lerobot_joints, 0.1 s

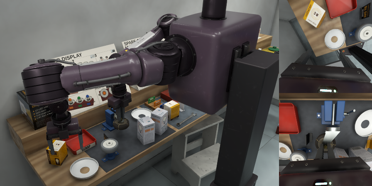R joints 88 -3 -117 75 -63 4 -11, 458 54 117, 0 0 -100, 0 -100 0, 12. L joints 98 73 -122 106 -66 -4 -89, 405 379 154, -1 0 -100, -50 -86 1, 97. Torso joints 900. Base. Camera -343 743 810, 62 -63 -47, -72 -69 -1
{"right_j1.pos": 87.5, "right_j2.pos": -2.7, "right_j3.pos": -117.1, "right_j4.pos": 74.6, "right_j5.pos": -63.0, "right_j6.pos": 4.1, "right_j7.pos": -11.0, "right_grip.pos": 11, "left_j1.pos": 98.4, "left_j2.pos": 73.0, "left_j3.pos": -121.9, "left_j4.pos": 105.9, "left_j5.pos": -66.4, "left_j6.pos": -4.0, "left_j7.pos": -88.8, "left_grip.pos": 88, "t1.pos": 900.3, "forward.pos": 0.0, "left.pos": 0.0, "turn_left.pos": 0.0}

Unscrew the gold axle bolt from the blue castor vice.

{"right_j1.pos": 91.7, "right_j2.pos": -4.5, "right_j3.pos": -123.1, "right_j4.pos": 76.7, "right_j5.pos": -57.5, "right_j6.pos": 8.6, "right_j7.pos": -34.7, "right_grip.pos": 0, "left_j1.pos": 98.3, "left_j2.pos": 73.0, "left_j3.pos": -121.9, "left_j4.pos": 106.0, "left_j5.pos": -66.3, "left_j6.pos": -4.1, "left_j7.pos": -88.7, "left_grip.pos": 88, "t1.pos": 900.9, "forward.pos": -0.3, "left.pos": 0.0, "turn_left.pos": 0.0}
